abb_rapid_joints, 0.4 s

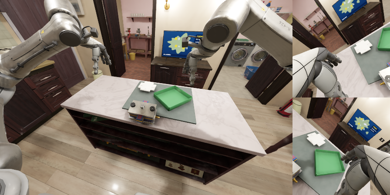R joints 86 55 -43 105 -110 102 -120, 576 -124 360, 1 0 -100, 100 0 1, 104, tips 9 -10 133, 25 112 135, 7 113 135, -11 113 131. L joints 68 74 -30 122 76 -98 58, 590 306 379, 1 0 -100, -100 0 -1, 104, tips 9 10 133, 25 -112 135, 7 -113 135, -11 -113 131. Torso joints 722. Base. Head 8 39. Camera 127 14 573, 77 11 -63, 14 -99 0
T_ROB_R: MoveAbsJ [85.9,55.3,-43.1,104.8,-109.7,102.1,-119.6], vmax, fine, tool0;
T_ROB_R: g_MoveTo 103.7;
T_ROB_R: Set_thumb [8.8,-10.0,133.1];
T_ROB_R: Set_index [24.9,112.2,134.9];
T_ROB_R: Set_middle [6.5,112.7,135.3];
T_ROB_R: Set_ring [-11.4,113.1,131.3];
T_ROB_L: MoveAbsJ [67.6,73.7,-30.4,122.4,76.1,-97.7,58.4], vmax, fine, tool0;
T_ROB_L: g_MoveTo 103.7;
T_ROB_L: Set_thumb [8.8,9.9,133.1];
T_ROB_L: Set_index [24.9,-112.5,134.8];
T_ROB_L: Set_middle [6.5,-112.6,135.3];
T_ROB_L: Set_ring [-11.3,-113.2,131.3];
Set_torso [722.5];
Set_base [0.0,0.0,0.0];
Set_head [8.0,39.1];

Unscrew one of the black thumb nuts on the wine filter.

T_ROB_R: MoveAbsJ [86.0,55.4,-42.9,105.3,-109.4,102.5,-119.1], vmax, fine, tool0;
T_ROB_R: Set_thumb [8.8,-9.9,133.1];
T_ROB_L: MoveAbsJ [67.6,74.0,-30.1,122.9,76.5,-97.8,58.7], vmax, fine, tool0;
Set_base [2.7,-0.3,0.0];
